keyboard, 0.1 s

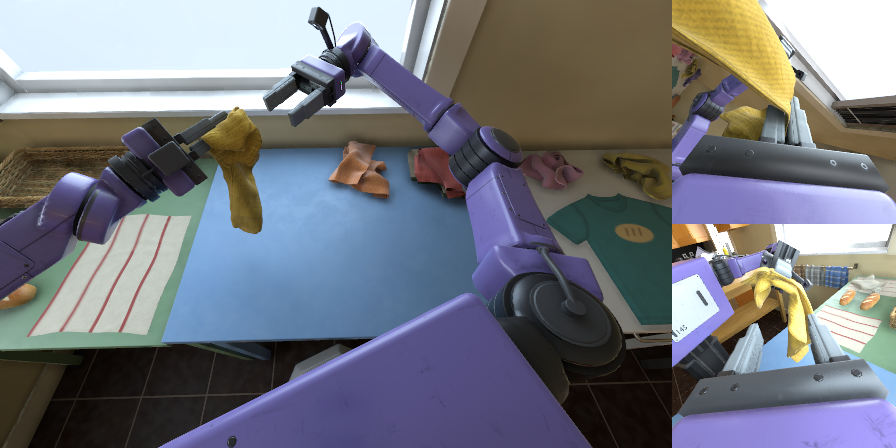R -97 272 425, -66 15 -73, -74 0 67, 59. L -176 244 341, 67 -7 74, -45 -83 33, 8. Base. Head -24 57. Camera 1434, 0 84 54, 100 0 0

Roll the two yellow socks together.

R> a1 f4 s1 k1 j1 x3 L> d1 k7 l7 x3
